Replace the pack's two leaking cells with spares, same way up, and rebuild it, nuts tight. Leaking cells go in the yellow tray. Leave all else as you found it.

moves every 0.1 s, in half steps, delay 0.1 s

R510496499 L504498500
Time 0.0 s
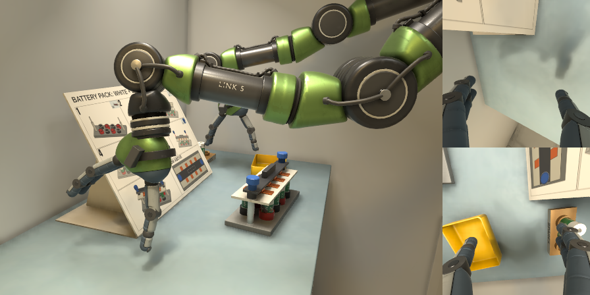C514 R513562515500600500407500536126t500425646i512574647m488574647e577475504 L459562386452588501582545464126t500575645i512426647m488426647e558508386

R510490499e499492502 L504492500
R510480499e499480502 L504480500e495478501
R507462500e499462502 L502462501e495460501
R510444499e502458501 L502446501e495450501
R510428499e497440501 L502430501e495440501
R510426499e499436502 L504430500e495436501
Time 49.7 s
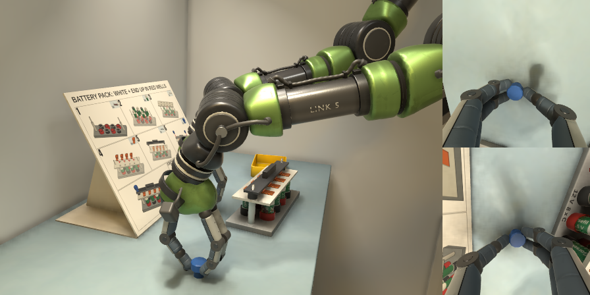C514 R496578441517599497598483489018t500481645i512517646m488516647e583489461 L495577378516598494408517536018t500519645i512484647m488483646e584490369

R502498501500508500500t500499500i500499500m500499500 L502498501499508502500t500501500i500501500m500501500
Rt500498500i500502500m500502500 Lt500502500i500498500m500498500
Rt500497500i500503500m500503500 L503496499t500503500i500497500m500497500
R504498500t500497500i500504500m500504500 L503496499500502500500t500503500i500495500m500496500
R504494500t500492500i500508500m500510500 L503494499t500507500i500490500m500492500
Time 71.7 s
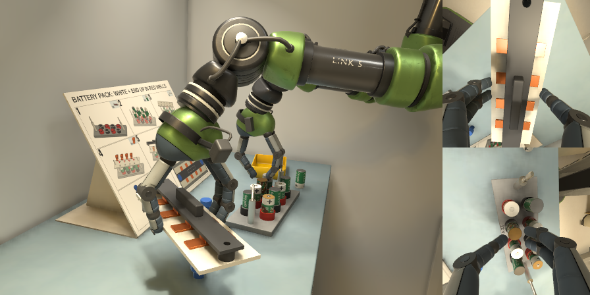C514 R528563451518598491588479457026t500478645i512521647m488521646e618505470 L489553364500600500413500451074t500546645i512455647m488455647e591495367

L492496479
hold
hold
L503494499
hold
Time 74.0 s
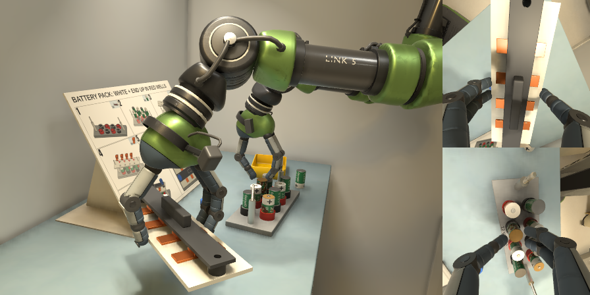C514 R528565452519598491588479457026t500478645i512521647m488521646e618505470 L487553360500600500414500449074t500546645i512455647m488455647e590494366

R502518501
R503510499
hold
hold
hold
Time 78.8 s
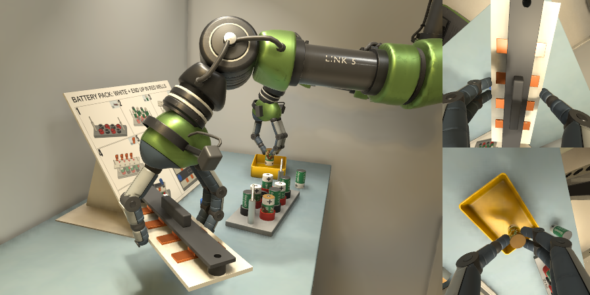C514 R541566508514598487574481436017t500482645i512516647m488517647e630507478 L487553360500600500414500449074t500546645i512455647m488455647e590494366

R503526499
hold
hold
R503500499 L503494499
hold
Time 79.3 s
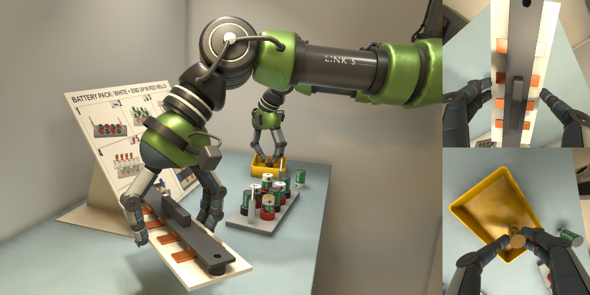C514 R542571508514598487574481435017t500482645i512516647m488517647e630507478 L487553360500600500414500449074t500546645i512455647m488455647e590494366

hold
R502498501500504500500t500504499i500496499m500496499
R502498501500508500500t500499500i500499500m500499500
R502498501500508500500t500498500i500502500m500502500
Rt500498500i500503500m500503500
R503498499t500497500i500504500m500504500
R503494499t500492500i500510500m500509500
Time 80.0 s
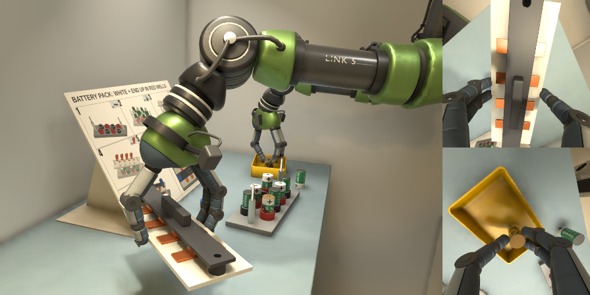C514 R541571508514598487572481433022t500479645i512518647m488519647e629507478 L487553360500600500414500449074t500546645i512455647m488455647e590494366

R503482499t500493500
R503468499
R507452492502498501500m500502500
R514444480502494501500
R533450452502480501500
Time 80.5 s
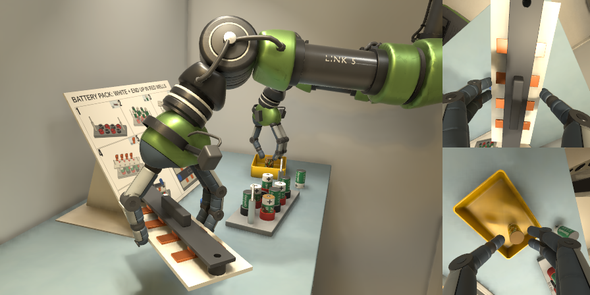C514 R542566508513598487572482433038t500472645i512527647m488527647e631507477 L487553360500600500414500449074t500546645i512455647m488455647e590494366

R554462421500466500500
R575482393499454497500
R580496385498450496500
R572510399498454496500
R556522422495464497500
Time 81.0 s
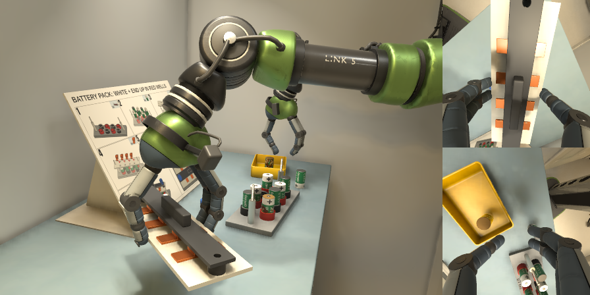C514 R553560491517598492586481453038t500472645i512527647m488527647e646507474 L487553360500600500414500449074t500546645i512455647m488455647e590494366

R535530453497478498500
R519534476
R507526492
hold
R503504499
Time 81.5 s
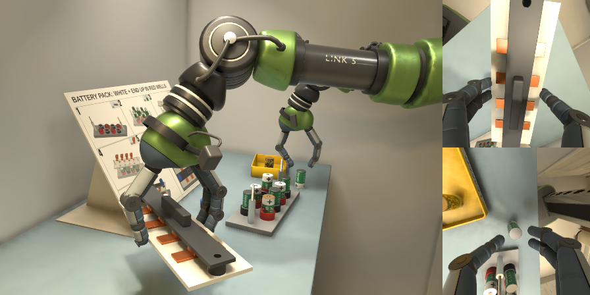C514 R559566483519598493591479465038t500472645i512527647m488527647e651507474 L487553360500600500414500449074t500546645i512455647m488455647e589494366

hold
hold
R502510501t500504501i500495500m500494500
R502520501
R502528501t500505500i500495500m500494500
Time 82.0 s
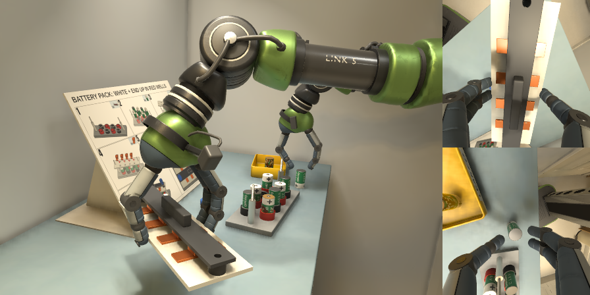C514 R559567483519598493591480465034t500474646i512525647m488525647e651507474 L487553360500600500414500449074t500546645i512455647m488455647e589494366

R503528499t500506500i500495500m500494500
R503520499t500506500i500495500m500494500
Rt500505500i500495500m500494500
Rt500506500i500495500m500494500
Rt500501500i500494500m500499500
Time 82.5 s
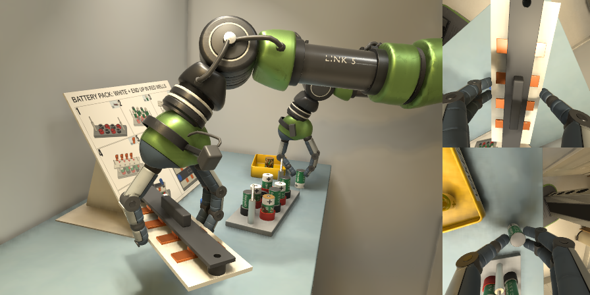C514 R559571483519598493591479465020t500481646i512519647m488517647e651507474 L487553360500600500414500449074t500546645i512455647m488455647e589494366

Rt500503499i500498499m500497499
Rt500507497i500495498m500494497
Rt500510496i500494497m500492497
Rt500508497i500495498m500494498
hold
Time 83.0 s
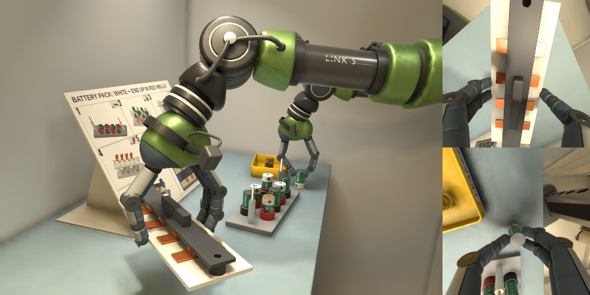C514 R559572483519598493591480465017t500482645i512517647m488516647e651507474 L487553360500600500414500449074t500546645i512455647m488455647e589494366

Rm500494498
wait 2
R502492501t500508497i500494498m500493497
R502482501
R502466501
R501450494m500493498
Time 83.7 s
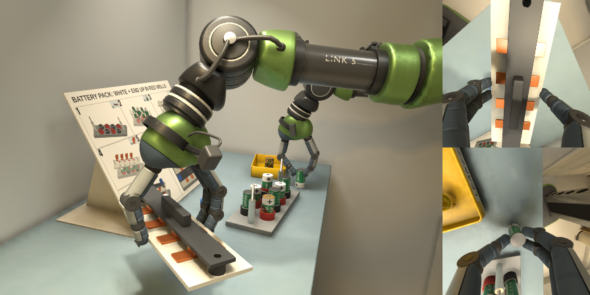C514 R559570483519598493591480465017t500482645i512517647m488516647e651507474 L487553360500600500414500449074t500546645i512455647m488455647e589494366

R494426466498502499500
R484408432499504497500t500509497i500493498m500492498
R458406398498506496500
R433416378498508496500m500492497
R399438377498510499500
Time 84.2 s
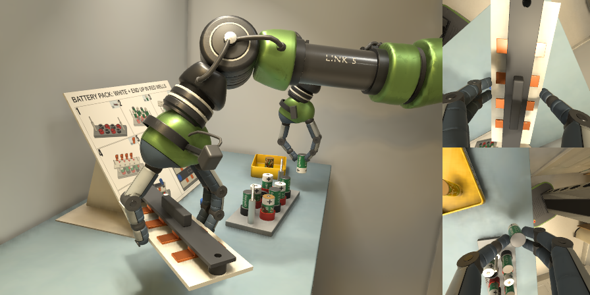C514 R555555472520598492590479463017t500482645i512517647m488516647e644507476 L488553360500600500414500449074t500546645i512455647m488455647e589494366

R377458387498510499500
R372484414501508503500
R384504440501506503500
R422524467501504503500
R460532485
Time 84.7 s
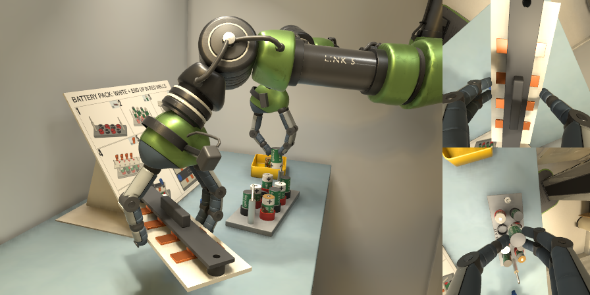C514 R532550453519598491588479458017t500482645i512517647m488516647e619506471 L487553360500600500414500449074t500546645i512455647m488455647e590494366

R489528496
hold
hold
R502500501
hold
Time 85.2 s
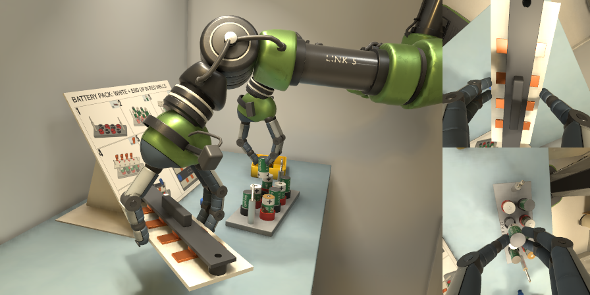C514 R528555452519598491588479457017t500482645i512517647m488516647e617505470 L488553360500600500414500449074t500546645i512455647m488455647e590494366

hold
hold
hold
hold
hold
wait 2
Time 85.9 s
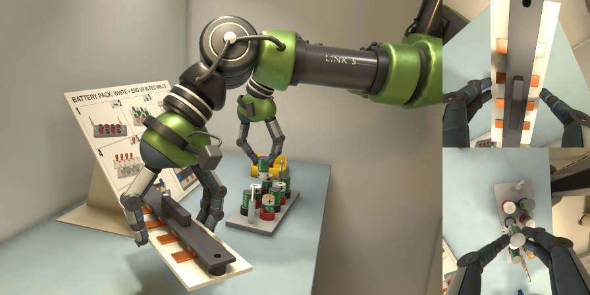C514 R528555452519598491588479457017t500482645i512517647m488516647e617505470 L487553360500600500414500449074t500546645i512455647m488455647e590494366

R503498502
hold
R503498502
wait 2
R502506501502500501500
R503514499
R503530499502500504500
R503544499502500504500
R503556499
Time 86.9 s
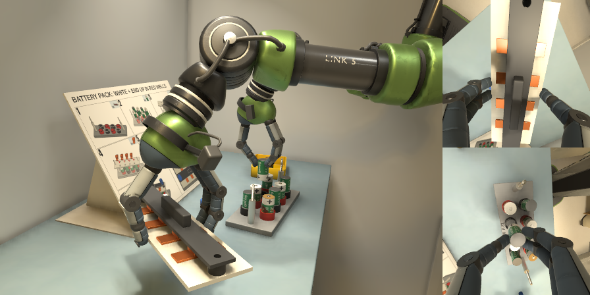C514 R528558452518598492588480457017t500482645i512517647m488516647e618505470 L487553360500600500414500449074t500546645i512455647m488455647e590494366

R503556499
R504548500
R503534502
R502520501
R502508501i500492497
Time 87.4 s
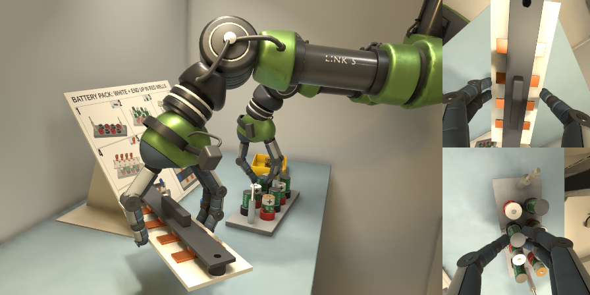C514 R528568452517598492588481457017t500482645i512517647m488516647e619506470 L487553360500600500414500449074t500546645i512455647m488455647e590494366

hold
hold
R504498500502504501500t500507497i500494498m500494498
R503498502502508501500t500502499i500498499m500498499
R502498501500508500500t500499500i500501500m500501500
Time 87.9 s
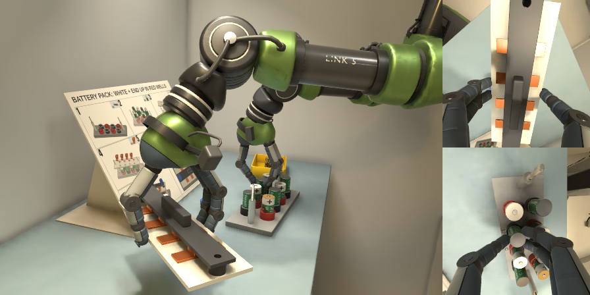C514 R528568452517598492588482455018t500482645i512517646m488516646e619506470 L487553360500600500414500449074t500546645i512455647m488455647e590494366

R502498501500506500500t500498500i500502500m500502500
Rt500497500i500504500m500503500
R502496501i500503500m500503500
R503484499
R503470499m500502500
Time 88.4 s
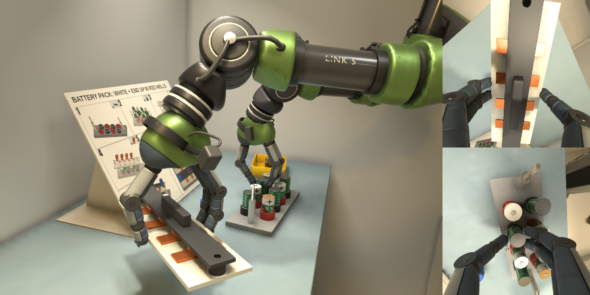C514 R528568452517598492586482453025t500478645i512521646m488519647e618505470 L487553360500600500414500449074t500546645i512455647m488455647e590494366

R503456490501506503500m500502500
R504450477504516505500
R506452448508536510500
R506460415512556514500
R506472392516572516500
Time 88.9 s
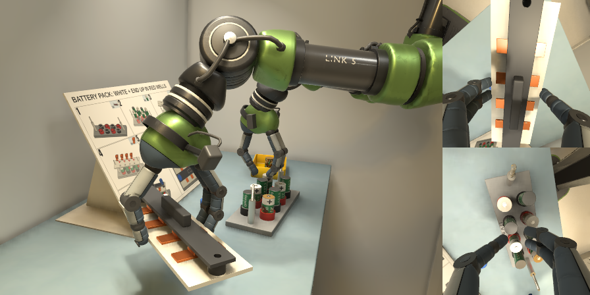C514 R529559445511599493579487439026t500478645i512521646m488521647e618505468 L487553360500600500414500449074t500546645i512455647m488455647e590494366

R506484385518574517500
R506500404514562515500
R504514430510544511500
R504526463
R505530484501512503500
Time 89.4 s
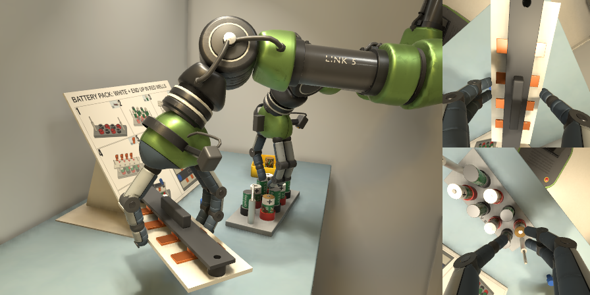C514 R529560427500600500550500413026t500478645i512521646m488521647e611502459 L487553360500600500414500449074t500546645i512455647m488455647e590494366

R504524498
hold
R503504502500500500500
R502500501
hold
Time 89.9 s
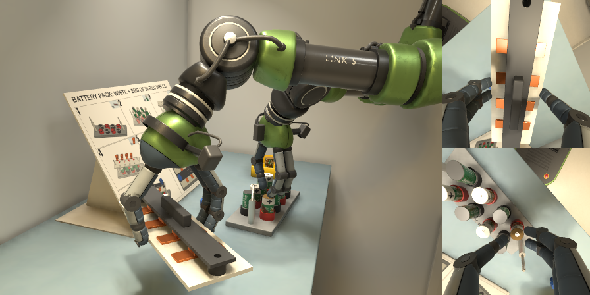C514 R529563427500600500548500412026t500478645i512521646m488521647e611502458 L487553360500600500414500449074t500546645i512455647m488455647e590494366

hold
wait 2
R503502502
R502508501
R502518501
R502524501
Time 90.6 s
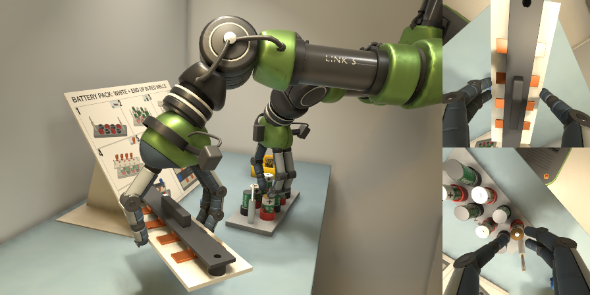C514 R529564427500600500548500412026t500478645i512521646m488521647e611502458 L487553360500600500414500449074t500546645i512455647m488455647e590494366

R502524501
R502520501
hold
hold
hold
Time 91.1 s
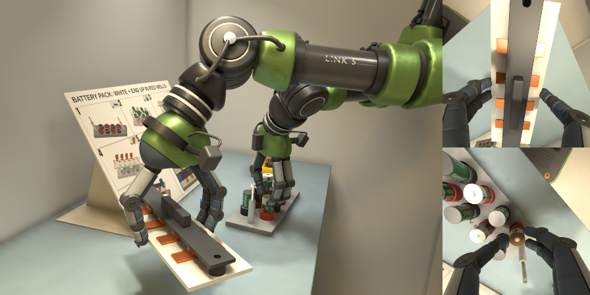C514 R529568427500600500548500412026t500478645i512521646m488521647e610502458 L487553360500600500414500449074t500546645i512455647m488455647e590494366

hold
R503500502500502500500t500504500i500495500m500495500
R503500502500504500500
R502500501t500504500m500495500
Ri500495500m500495500
Ri500499499m500498499
R503496502t500505498i500496498m500496498
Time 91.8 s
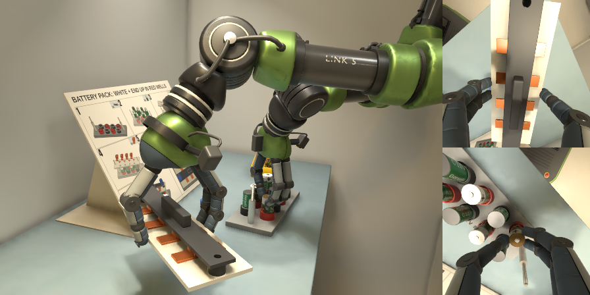C514 R529568427500600500547500412019t500481646i512517647m488517647e610502457 L487553360500600500414500449074t500546645i512455647m488455647e590494366

R503482502500498500500t500509496i500494497m500494497
R503462502500496500500t500510496i500493498m500493498
R503436502
R504416509m500493498
R506406541499494502500
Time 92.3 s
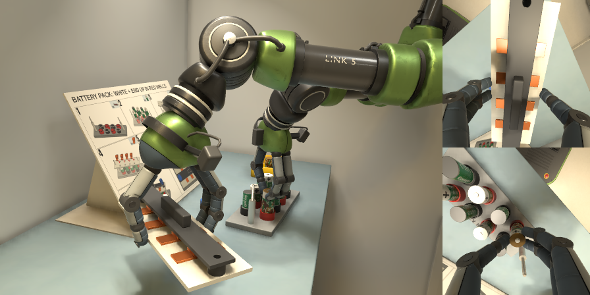C514 R529562427500600500548500412017t500483644i512517646m488517647e611502458 L487553360500600500414500449074t500546645i512455647m488455647e590494366

R508410580499490502500
R512430624499486502500
R518454657499484502500 Lt500477498i500520497
R524476675499482502500
R529490682499482502500
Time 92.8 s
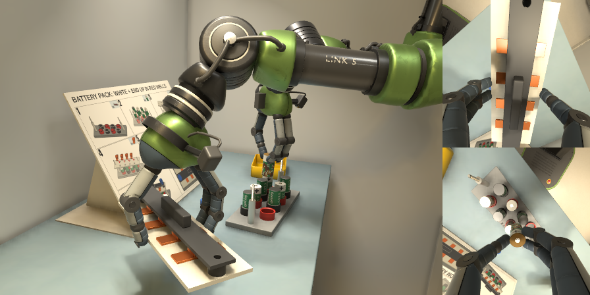C514 R530548446499600499555500416017t500483644i512517646m488517647e621506468 L487553360500600500414500449074t500546645i512455646m488455647e590494366

R531498682502482501500
R534504681502482501500
R536508678503482499500
R536514678503482499500
R539518677504482500500
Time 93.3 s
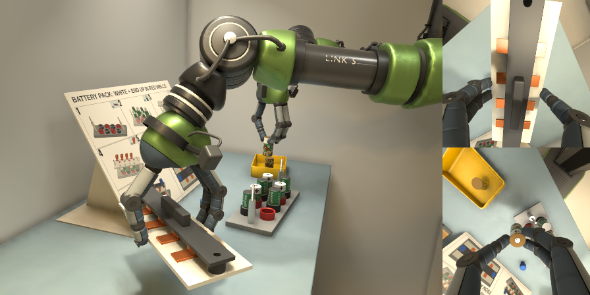C514 R536548483500600498565499424017t500483644i512517646m488517647e634508475 L487553360500600500414500449074t500546645i512455646m488455647e590494366

R540524675503482502500
R541534666502482501500
R538544651503484499500
R530552611503488499500
R518550567
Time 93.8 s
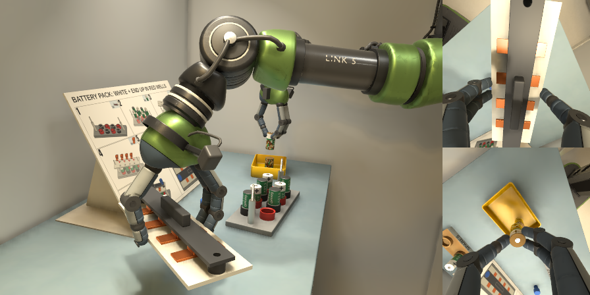C514 R543554516500600499574499433017t500483644i512517646m488517647e637508475 L487553360500600500414500449074t500546645i512455646m488455647e590494366

R508538530
Rt500507498i500492497m500492497
R503506502
hold
hold
